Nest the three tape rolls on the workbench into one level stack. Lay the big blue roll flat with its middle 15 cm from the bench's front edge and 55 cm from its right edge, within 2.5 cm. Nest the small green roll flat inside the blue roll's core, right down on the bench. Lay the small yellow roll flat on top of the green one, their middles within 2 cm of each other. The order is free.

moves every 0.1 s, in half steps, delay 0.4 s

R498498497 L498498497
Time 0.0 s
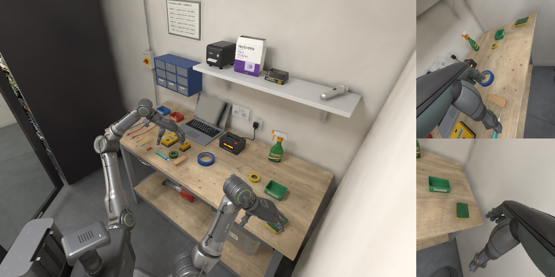C537 R552689371500600500599500511114t518487647i525624648m505625649r485625645l467623622e485698328 L448690496500600500401500489114t518513647i525376648m505376649r485375645l467377622e359691489

hold
Li501500500r500512501l500503502
Li502500500m501500500r500549492l502526508
Li503500500m502500500r502570465l507563495
Lm503500500r503559437l509572461
Lm502500500r503528448l506546446
Lr501506474l501513458
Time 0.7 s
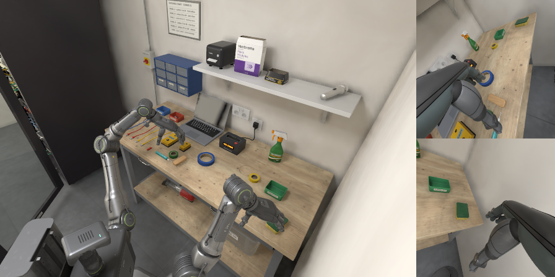C537 R552689371500600500599500511114t518487647i525624648m505625649r485625645l467623622e485698328 L448690496500600500401500489114t518513647i526376649m505376649r485394645l467385626e359691489

Ll499498481
R496500498 Lr500500497l500498494
R496498498 L499496498r500499495l501499497
R496492498e499494503 L499490498r500499496l501500498e504492502
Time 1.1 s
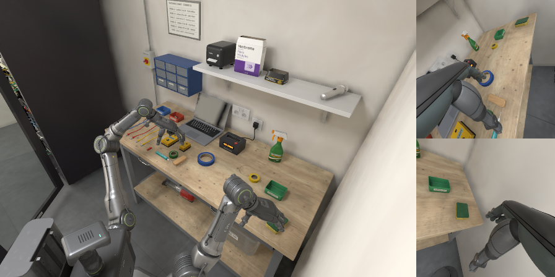C537 R552689371500600500599500511114t518487647i525624648m505625649r485625645l467623622e485698328 L448690496500600500401500489114t518513647i528376648m508376649r488453585l475456583e359691489

R498482497e499482503 L499480498e504484502
R498470497e499472503 L496468498e502474503
R498460497e499462503 L496458498e502464503
R498450497e499450503 L496450498e502454503
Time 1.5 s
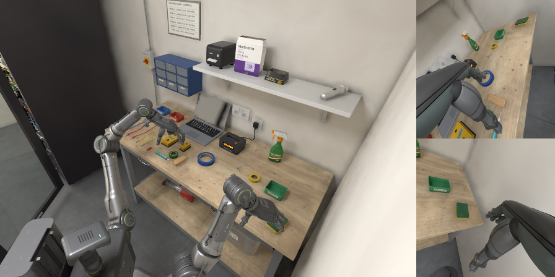C537 R552689371500600500599500511114t518487647i525624648m505625649r485625645l467623622e485698328 L448690496500600500401500489114t518513647i528376648m508376649r488453580l475453572e359691489

R496440498e495438503 L498440497e503442498
R496430498e486424504 L498432497e503432493
R496428498e483422503 L498428497e504430491
R498430497e486424504 L498430497e505432492
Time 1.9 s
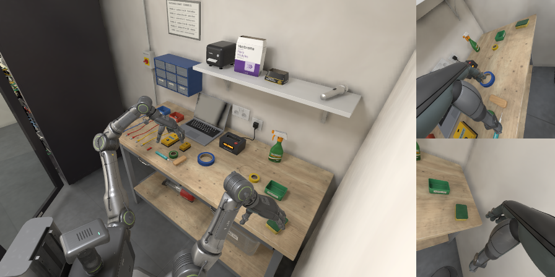C537 R552684371500600500599500511114t518487647i525624648m505625649r485625645l467623622e485692328 L448684496500600500401500489114t518513647i528376648m508376649r488453579l475453571e359685489

R498436497e492434502 L499436498e503438498
R498440497e497440502 L499438498e503442501
R498442497e499442503 L499440498e504444502
R496440498e497440502 L498438497e503442501
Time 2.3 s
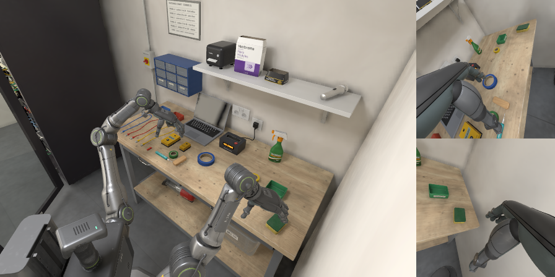C537 R552674371500600500599500511114t518487647i525624648m505625649r485625645l467623622e484683328 L448675496500600500401500489114t518513647i528376648m508376649r488452579l475453571e359677488

R496438498e495438503 L496438498e503440501
R496440498e499442503 L496440498e504444502
R498440497e497440502 L496438498e504442502
R498444497e501446502 L498442497e502444503
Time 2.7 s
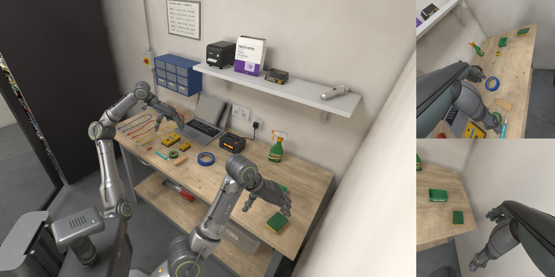C537 R552663371500600500599500511114t518487647i525624648m505625649r485625645l467623622e483671328 L448664496500600500401500489114t518513647i528376648m508376649r488453579l475453571e359665488

R498442497e497440502 L499438498e504442500
R495442496e499442503 L498440497e504444502
R495440496e495438503 L498438497e503442501
R495440496e497442502 L498442497e504444502
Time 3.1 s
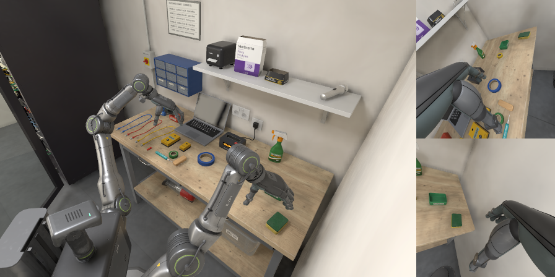C537 R552654371500600500599500511114t518487647i525624648m505625649r485625645l467623622e483661328 L448654496500600500401500489114t518513647i528376648m508376649r488453579l475453571e359656488

R498444497e499444503 L498444497e503446505
R498442497e499444503 L498442497e504444502
R498442497e499442503 L498440497e504444502
R496440498e498440504 L498438497e504442502
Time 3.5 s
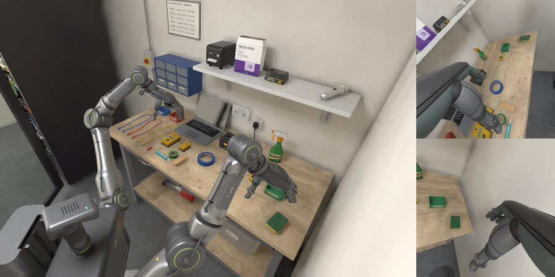C537 R552645371500600500599500511114t518487647i525624648m505625649r485625645l467623622e483652328 L448645496500600500401500489114t518513647i528376648m508376649r488452579l475453571e359646487

R495438496e495436503 L496436498e503440501
R495440496e497440502 L496438498e504442502
R496440498e495438503 L497438499e503442501
R498442497e497442502 L498440497e504442502
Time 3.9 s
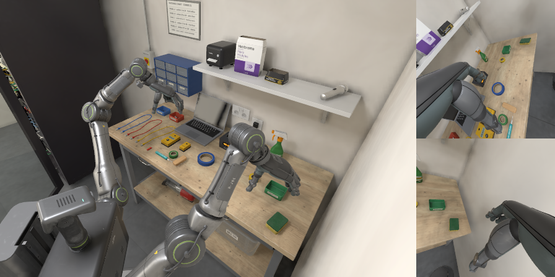C537 R552636371500600500599500511114t518487647i525624648m505625649r485625645l467623622e483643328 L448636496500600500401500489114t518513647i528376648m508376649r488452579l475453571e359637488

R498440497e497440502 L498440497e504442502
R497440495e497440502 L498440497e504442502
R495442496e499442503 L498440497e504444502
R495444496e501446502 L498442497e503446505
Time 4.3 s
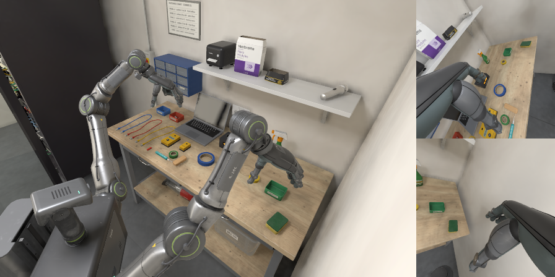C537 R552627371500600500599500511114t518487647i525624648m505625649r485625645l467623622e483636328 L448628496500600500401500489114t518513647i528376648m508376649r488452579l475453571e359630488

R496450498e510458501 L498448497e503452512
R498460497e514468501 L498458497e503462517
R498470497e510476501 L498468497e504472514
R498480497 L498480497
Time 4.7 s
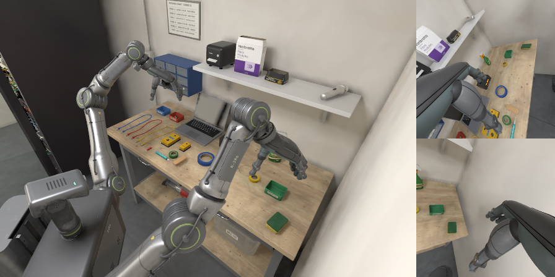C537 R552617371500600500599500511114t518487647i525624648m505625649r485625645l467623622e483625328 L448617496500600500401500489114t518513647i528376648m508376649r488453579l475453571e359619488

hold
R495494496
hold
hold
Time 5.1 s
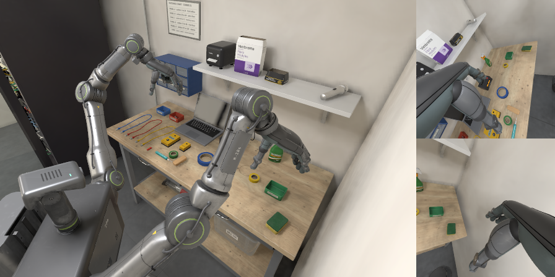C537 R552612371500600500599500511114t518487647i525624648m505625649r485625645l467623622e486621328 L448612496500600500401500489114t518513647i528376648m508376649r488452579l475453571e359613490

hold
hold
R495494496 L496494498
R495486496e499488503 L496486498e504490502
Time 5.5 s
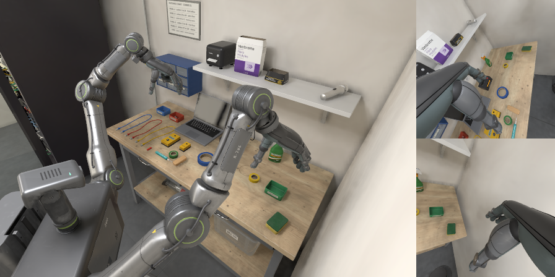C537 R552611371500600500599500511114t518487647i525624648m505625649r485625645l467623622e485620328 L448612496500600500401500489114t518513647i528376648m508376649r488453579l475453571e359613489

R495476496e499478503 L496476498e504478502
R495466496e501468502 L498464497e505468504
R497458495e499458503 L498456497e505458504
R498448497e495444503 L498446497e504448500
R498436497e488430503 L498436497e503438493
R495426496e477416505 L498426497e504428488
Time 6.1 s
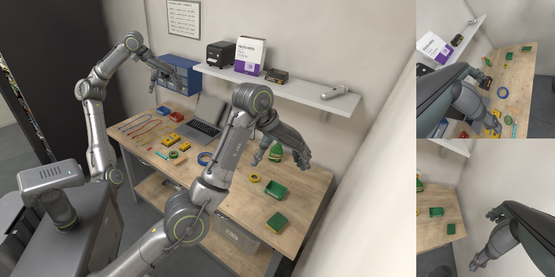C537 R552608371500600500599500511114t518487647i525624648m505625649r485625645l467623622e485617328 L448609496500600500401500489114t518513647i528376648m508376649r488452579l475453571e359610489

R495430496e484422505 L497430495e505432492
R495432496e489428505 L497432495e504436495
R497438495e493434504 L496436498e503438498
R498442497e497440502 L499440498e503442501
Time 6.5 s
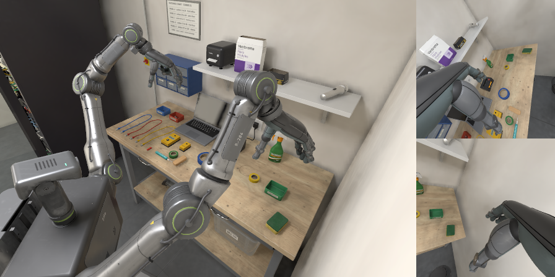C537 R552599371500600500599500511114t518487647i525624648m505625649r485625645l467623622e484607328 L448600496500600500401500489114t518513647i528376648m508376649r488453579l475453571e359601488

R498442497e497440502 L499440498e504442500
R495440496e497440502 L498440497e503442501
R495442496e499442503 L495440496e504444502
R495440496e495440503 L495438496e503442501
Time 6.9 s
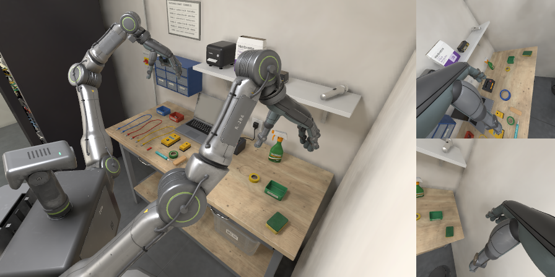C537 R552589371500600500599500511114t518487647i525624648m505625649r485625645l467623622e483596328 L448589496500600500401500489114t518513647i528376648m508376649r488452579l475453571e359591488

R495444496e499442503 L495440496e504444502
R495440496e493438504 L498440497e504442500
R495442496e495440503 L498442497e504444502
R497444495e498442504 L498442497e504444502
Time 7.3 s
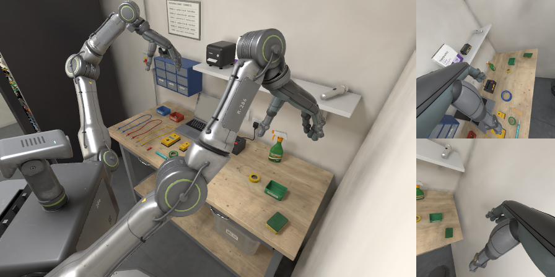C537 R552581371500600500599500511114t518487647i525624648m505625649r485625645l467623622e483590328 L448581496500600500401500489114t518513647i528376648m508376649r488452579l475453571e359584487

R497442495e495440503 L496440498e504442502
R497444495e499442503 L496442498e504444502
R495444496e499444503 L498442497e505446504
R495444496e499444503 L497442495e504444502
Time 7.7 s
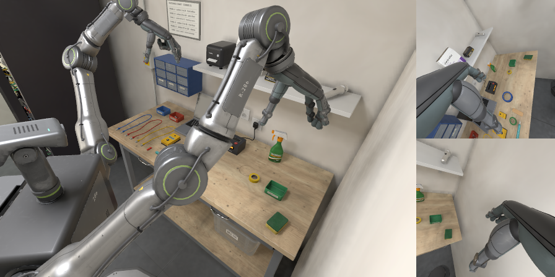C537 R552572371500600500599500511114t518487647i525624648m505625649r485625645l467623622e483580328 L448572496500600500401500489114t518513647i528376648m508376649r488452579l475453571e359575487

R495442496e495440503 L497440495e504442502
R495440496e495438503 L498440497e504442500
R495440496e495438503 L496440498e504442502
R495440496e495438503 L496438498e505442501
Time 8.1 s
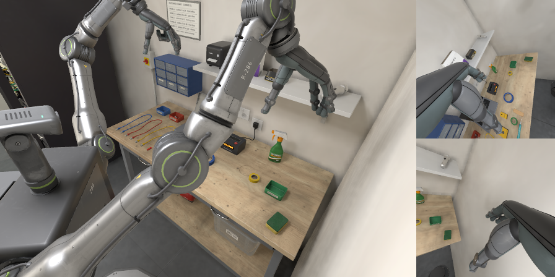C537 R552562371500600500599500511114t518487647i525624648m505625649r485625645l467623622e483570328 L448562496500600500401500489114t518513647i528376648m508376649r488452579l475453571e359563488

R495442496e498442504 L495440496e504444502
R497444495e498442504 L497442495e504444502
R497442495e497440502 L497442495e504444502
R497442495e495438503 L498440497e505442501
